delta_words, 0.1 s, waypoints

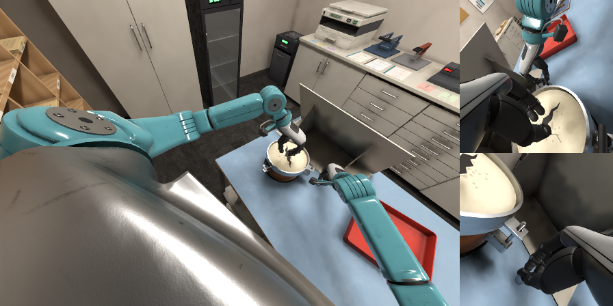R 374 574 260, 4 100 5, 51 -6 86, 2, tips 13 38 124, 24 54 125, 5 57 125. L 215 476 337, -1 100 0, -96 -1 29, 16, tips 15 -31 124, 21 -62 125, 4 -62 125. Base. Camera 614, 0 82 57, 100 0 0

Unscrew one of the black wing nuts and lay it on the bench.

R right 0 tipaway 0 close 2t509526488i496484493m500491496 L right 0 tipaway 0 open 1t500500500i500500501m500501500 B500500500
